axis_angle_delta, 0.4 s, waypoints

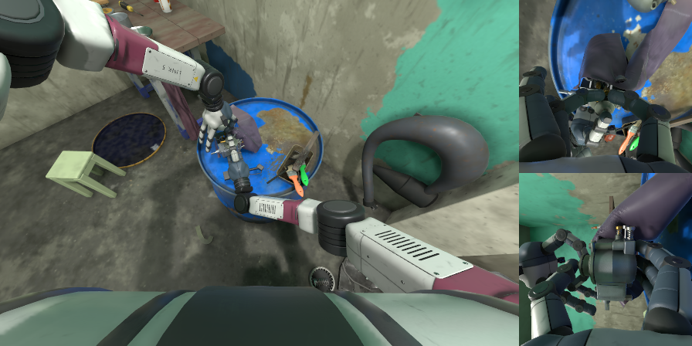R 746 111 109, 95 29 16, 15 4 -99, 80, tips 0 -50 145, 23 48 147, 0 47 147, -23 47 146. L 773 136 148, 9 -2 -100, 61 -79 7, 3, tips 0 12 129, 23 -87 140, 0 -8 131, -23 -86 141. Camera 330 0 664, 47 0 -88, 1 -100 0

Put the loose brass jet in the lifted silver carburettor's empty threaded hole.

right position: -0.1 0.0 0.2; rotation: 0.17 -0.97 -0.17 0.3; gripper: 6.5; thumb: 0.0 2.9 -0.4; index: 0.0 -1.9 -0.1; middle: 0.0 -1.8 -0.1; ring: 0.0 -1.8 -0.1
left position: 0.0 0.0 -0.2; rotation: 0.41 0.90 -0.13 0.8; gripper: 0.0; thumb: 0.0 -0.3 -0.2; index: 0.0 0.0 0.0; middle: 0.0 0.4 -0.1; ring: 0.0 0.0 0.0
